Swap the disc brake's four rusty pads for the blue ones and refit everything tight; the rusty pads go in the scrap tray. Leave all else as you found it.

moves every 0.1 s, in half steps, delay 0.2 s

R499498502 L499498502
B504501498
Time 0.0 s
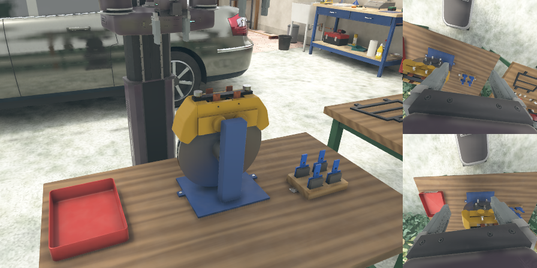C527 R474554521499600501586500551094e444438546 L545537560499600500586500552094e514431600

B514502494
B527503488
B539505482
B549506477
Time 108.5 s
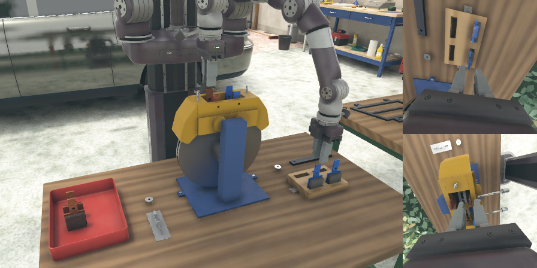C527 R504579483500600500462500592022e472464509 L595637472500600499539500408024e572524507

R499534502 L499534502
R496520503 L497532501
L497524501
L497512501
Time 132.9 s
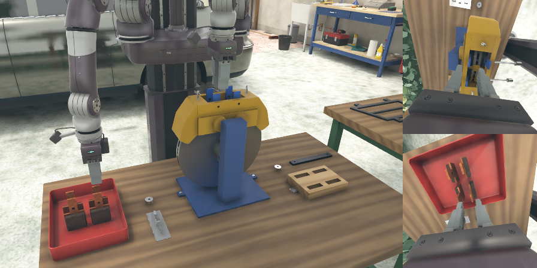C527 R427637441500600500477501597028e430513464 L515575474501600500473500596036e522468523

R601498479501572498500 L593500554501562498500
R607498477499580497500 L597502556501566498500
R605500476499580497500 L595506555501566498500
R599508479499580497500 L593516554501568498500
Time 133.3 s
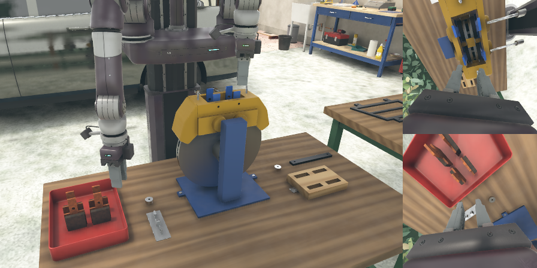C527 R447637436499600500528500596028e446514462 L534575484500600500517500599036e531464529

R589518481499578497500 L593526554501570498500
R567530487499566497500 L590538553501572498500
R543540492499554497500 L586548551502574497500
R522552494499548497500 L583558549502574497500
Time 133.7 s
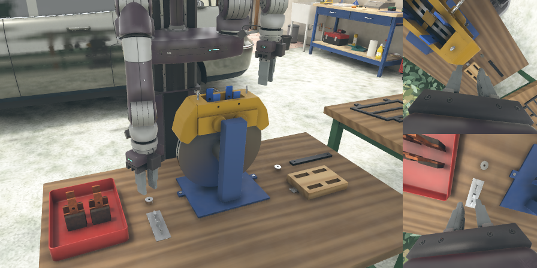C527 R465641432499600500574501568028e458520462 L553581495499600500563501578036e541465532

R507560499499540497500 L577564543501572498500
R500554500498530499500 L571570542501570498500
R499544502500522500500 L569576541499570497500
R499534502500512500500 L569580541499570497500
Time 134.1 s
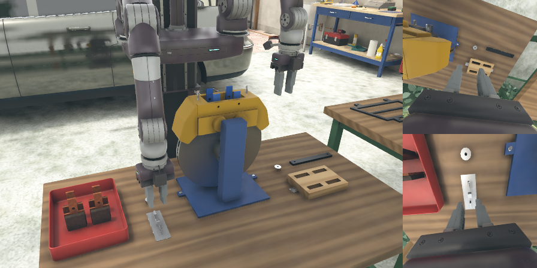C527 R468654431499600500591500541028e460532462 L571596505499600500596501529036e555473529

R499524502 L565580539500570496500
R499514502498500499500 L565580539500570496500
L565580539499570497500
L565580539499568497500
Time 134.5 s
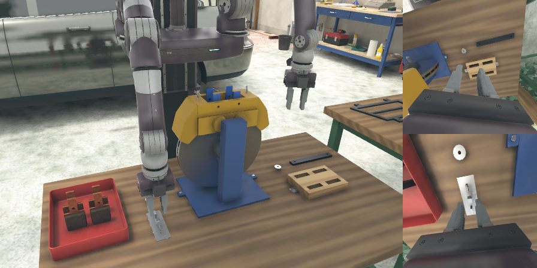C527 R468659432500600500593500538028e460539462 L584611511500600500599500484036e570487527

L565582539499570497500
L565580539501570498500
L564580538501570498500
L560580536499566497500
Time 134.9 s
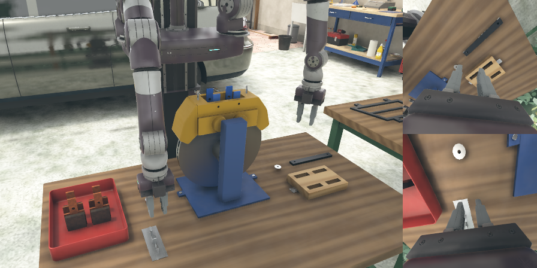C527 R468659431500600500593500538028e460539462 L598629519499600500578501437036e583504530

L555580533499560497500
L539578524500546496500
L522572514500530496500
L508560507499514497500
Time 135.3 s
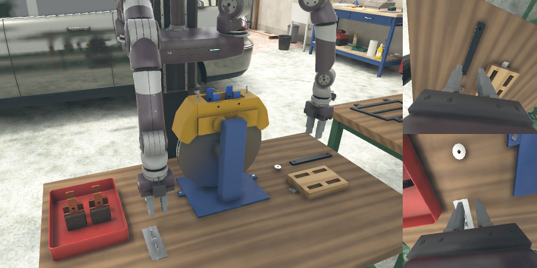C527 R469659432500600500593500538028e460539462 L609646525499600500545500411036e592521535

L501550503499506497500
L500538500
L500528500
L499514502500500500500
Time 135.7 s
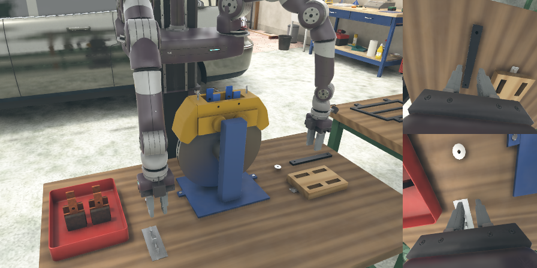C527 R469659431500600500593500538028e460539462 L610657526500600500538500408036e592533536

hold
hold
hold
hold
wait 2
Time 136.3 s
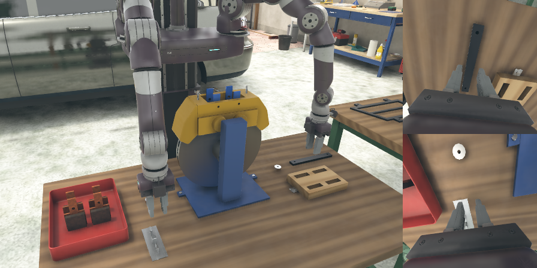C527 R469659431500600500593500538028e460539462 L610659526500600500538500408036e592535536

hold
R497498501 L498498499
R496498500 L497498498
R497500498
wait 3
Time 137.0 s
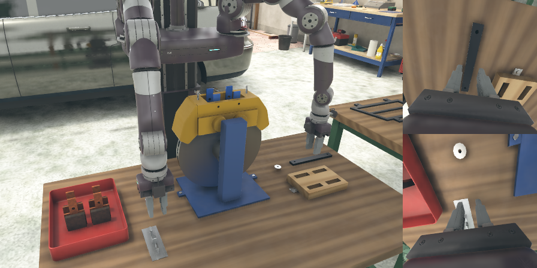C527 R468659431500600500593500538028e459539462 L610659525500600500538500408036e592535536

R496496482 L498510499
R496496461 L498524499
R495498442500498500500 L497534501
R494500433 L497534501
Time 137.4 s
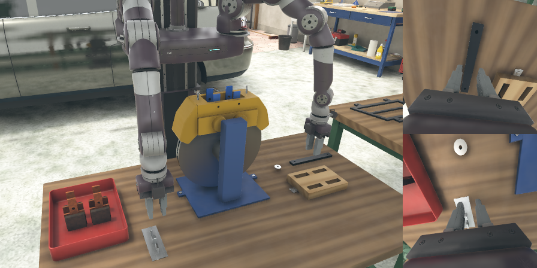C527 R468659426500600500593500538028e459541462 L610663525500600500538500408036e592538535

R494504446 L499530502
R495512463 L499524502
R498526483 L499514502
R498538495
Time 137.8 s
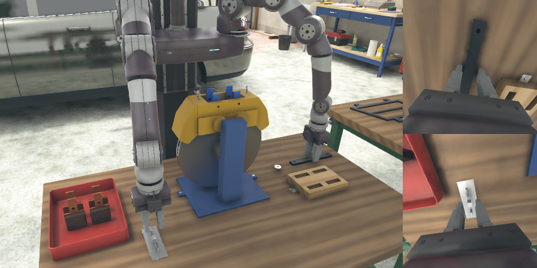C527 R467660415500600500592500539028e457551461 L610669525499600500538500408036e592545536

R497540501e495564520
R497534501
R499520502
hold
